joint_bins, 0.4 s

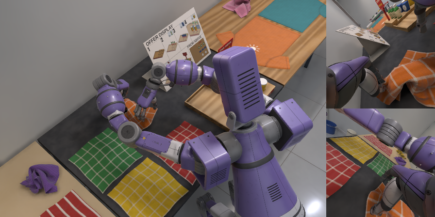R joints 134 -17 -87 43 126 -74 -56, 488 253 100, -1 1 -100, -40 91 1, 76, tips 15 1 125, 21 92 125, 4 92 125, -12 93 121. L joints 121 45 -67 51 104 -80 -65, 666 319 75, 12 5 -99, -41 91 0, 0, tips 15 -34 123, 20 -47 124, 4 -45 124, -12 -47 122. Torso joints 274. Base. Camera -398 572 1256, 58 -26 -77, -44 -90 -3

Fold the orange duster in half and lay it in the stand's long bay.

123 122 117 117 133 135 119 203 128 128 128 128 128 128 128 128 128 128 128 128 126 127 128 127 127 131 126 0 128 128 128 128 128 128 128 128 128 128 128 128 128 128 128 128
